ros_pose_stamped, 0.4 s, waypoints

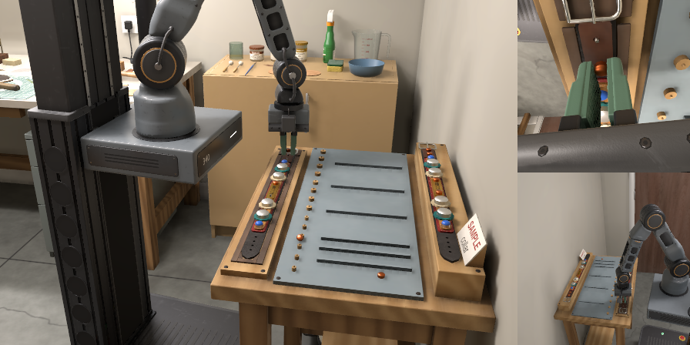R 328 111 41, 1 -1 -100, 97 25 1, 11. Base. Camera 654 -1089 528, -29 87 -41, 95 32 -1
pose: {position: {x: 0.3282, y: 0.1108, z: 0.0412}, orientation: {x: 0.614, y: 0.789, z: -0.001, w: 0.005}}
gripper: {position: 0.0106}
base: {forward: 0.0000, left: 0.0000, turn_left: 0.000}

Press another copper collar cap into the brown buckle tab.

pose: {position: {x: 0.3221, y: 0.1258, z: 0.0335}, orientation: {x: 0.662, y: 0.750, z: 0.002, w: 0.002}}
gripper: {position: 0.0000}
base: {forward: -0.0001, left: 0.0000, turn_left: 0.000}
